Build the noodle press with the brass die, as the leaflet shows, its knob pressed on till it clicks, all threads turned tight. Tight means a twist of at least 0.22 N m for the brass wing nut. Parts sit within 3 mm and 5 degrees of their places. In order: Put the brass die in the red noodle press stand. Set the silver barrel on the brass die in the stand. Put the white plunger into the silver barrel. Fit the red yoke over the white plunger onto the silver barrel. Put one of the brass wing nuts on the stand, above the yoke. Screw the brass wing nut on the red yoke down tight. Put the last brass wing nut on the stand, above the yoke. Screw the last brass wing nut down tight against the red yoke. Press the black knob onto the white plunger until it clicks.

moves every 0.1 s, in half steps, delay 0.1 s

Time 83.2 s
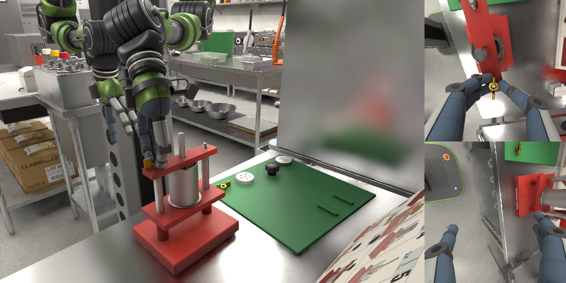C523 R441567426528590467559457431126t500425646i512574647m488574647e380503497 L474557369500600500544500410011t500514644i512487646m488485647e485501469

L501500503t500509500i500490500m500492500
Lt500509501m500492500
hold
hold
Lm500499500
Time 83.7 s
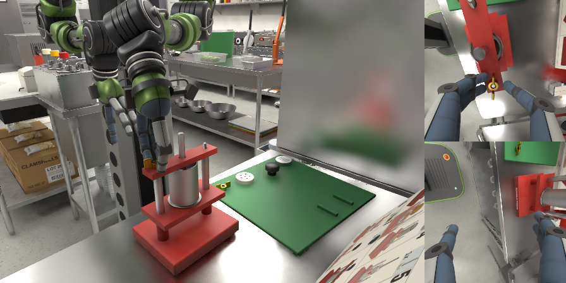C523 R441567426528590468559457431126t500425646i512574647m488574647e379503497 L474557368500600500544500410029t500523645i512478646m488476646e485501469

Lm500501500
Li500498501
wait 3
L501478503
L499452502498500499500i500499500
L501416503t500497499i500503499m500503499
L503396511t500492498i500507498m500506499
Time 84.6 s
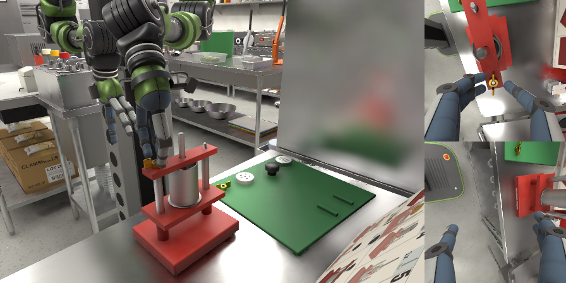C523 R441567426528590468559457431126t500425646i512574647m488574647e379503497 L474548368501600499544499410027t500522645i512478646m488478646e485501469

L519400534t500498500i500502500m500501500
L535424563t500502501i500499501
L552468592
L561504605t500503501
L564538611i500499500
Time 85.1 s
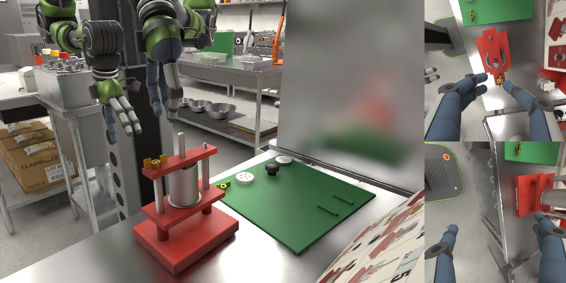C523 R441567426528590468559457431126t500425646i512574647m488574647e379503497 L481537381501600499544499410026t500522645i512479647m488479646e489509478

L562556608
L559570604
L556578598
L554586593
L550592586
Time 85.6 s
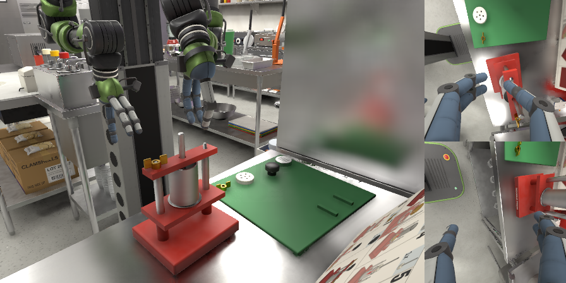C523 R441567426528590468559457431126t500425646i512574647m488574647e380503497 L494552403501600499544499410027t500523646i512478647m488479646e496520502

L547600580
L541606573
L535614563
L527618552500498500500
L519610537
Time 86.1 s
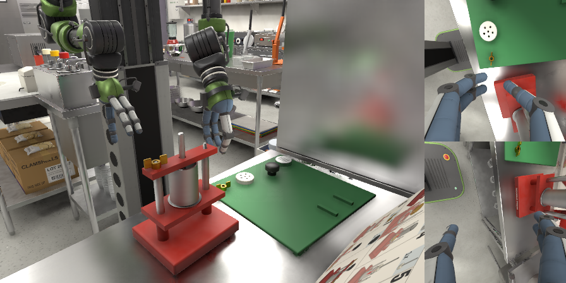C523 R441566426528590467559457431126t500425646i512574647m488574647e380503497 L503576418500600500544499410027t500523646i512478647m488479646e499523520

L512592524
L505566512
L502542505
L501522503
hold
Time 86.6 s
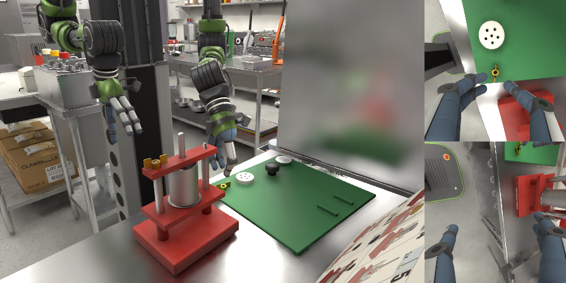C523 R441567426528590467559457431126t500425646i512574647m488574647e379503497 L505590421500600500545500411027t500523646i512478647m488479646e499523523

L500502500
hold
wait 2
L502514501
L504530500500498500500
L504548500
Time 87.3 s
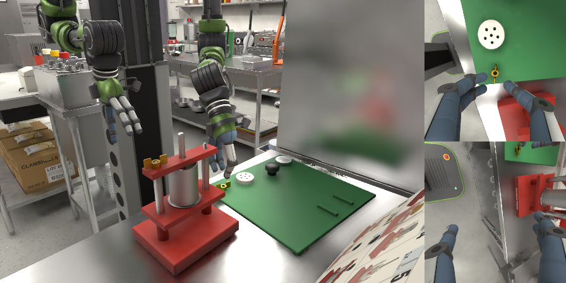C523 R441566426528590467559457431126t500425646i512574647m488574647e380503497 L505592421500600500545499411027t500523646i512478647m488479646e499523522

L504554500t500499500i500501500
L502548501499498502500t500496499i500503499m500502500
L502536501t500498500i500502500m500501501
L499520502t500497499i500502499m500502500
Lt500501500i500500501m500501500
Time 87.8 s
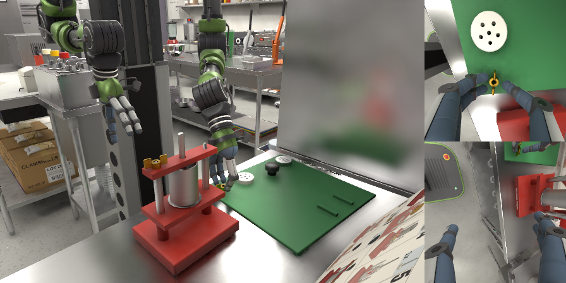C523 R441567426528590467559457431126t500425646i512574647m488574647e380503497 L505602421500600500546500411023t500520645i512480646m488480647e499523520

hold
Lt500497500i500503500m500504500
Li500506500m500505500
Lm500505500
Lt500496501i500505500m500505500
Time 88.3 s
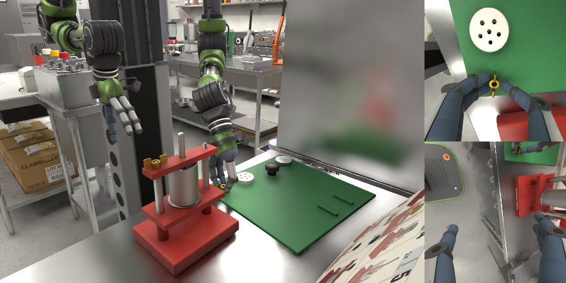C523 R441567426528590467559457431126t500425646i512574647m488574647e380503497 L505602421500600499546500411016t500518645i512484647m488485647e499523520

Li500506500m500505500
Lt500496500i500506500m500505500
Lt500499500i500501500m500505500
Lt500498499i500502499m500501500
Lt500494498i500505498m500502499
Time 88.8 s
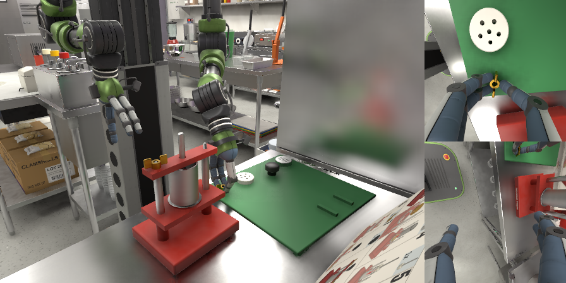C523 R441566426528590467559457431126t500425646i512574647m488574647e380503497 L505602421500600499546500411010t500516646i512487647m488489647e499523520

Lt500491496i500507497m500504497
Lt500493498m500504498
hold
Lt500494498m500505498
hold
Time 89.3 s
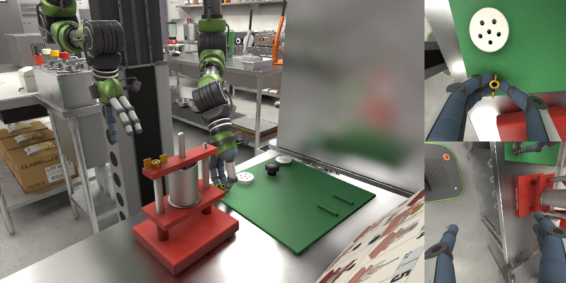C523 R441567426528590467559457431126t500425646i512574647m488574647e380503497 L505602421500600499546500411009t500514646i512488647m488489646e499523520

Lt500493497
hold
hold
Li500507497
L502500501
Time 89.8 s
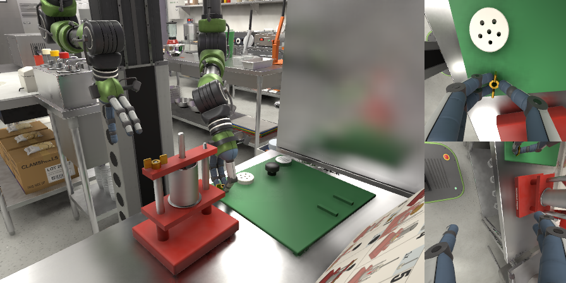C523 R441566426528590467559457431126t500425646i512574647m488574647e380503497 L505602421500600499546500411008t500514645i512488647m488489646e499523520

hold
Lt500493497m500506498
L500500500t500492497
hold
Li500508497
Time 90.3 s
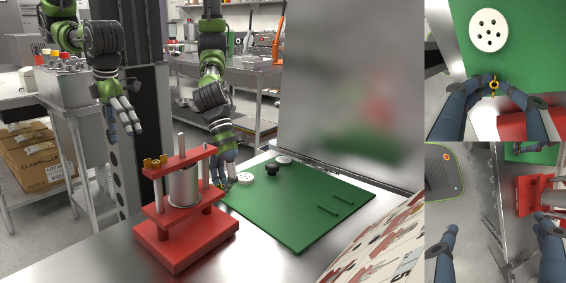C523 R441566426528590467559457431126t500425646i512574647m488574647e380503497 L505602421500600499546500411008t500514645i512488647m488489646e499523520

hold
L500488500
L500464500
L499432497500486500500
L498402495500462500500
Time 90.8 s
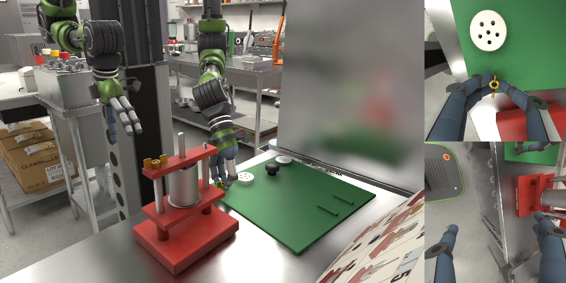C523 R441567426528590467559457431126t500425646i512574647m488574647e380503497 L505597420500600499548500412008t500514645i512488647m488489646e499523521

L496382487500440500500
L491372478501426498500
L487370464501420498500
L482372452503418499500
L479378440502418501500
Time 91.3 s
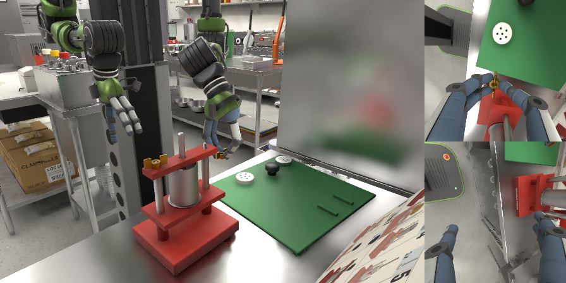C523 R441566426528590467559457431126t500425646i512574647m488574647e379503497 L503568414500600499588499452008t500514645i512488647m488489646e497522510

L475384431502418501500
L473394421500420500500
L468404412498422499500
L468432412498434499500
L472470423500450500500
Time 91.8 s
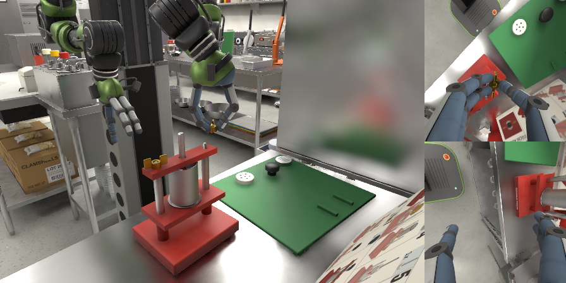C523 R441567426528590467559457431126t500425646i512574647m488574647e379503497 L497548395501600499600499507008t500514645i512488647m488489646e492511481

L481502445502470501500
L490518470502484501500
L497518489502494501500
L500512500
hold
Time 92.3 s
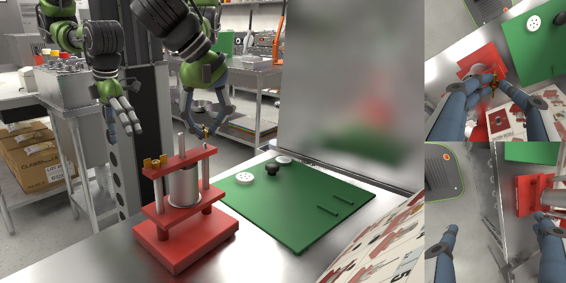C523 R441567426528590468559457431126t500425646i512574647m488574647e379503497 L495551390500600500598500517008t500514645i512488647m488489646e490504471

hold
hold
L499510502
L500518504
L500522504
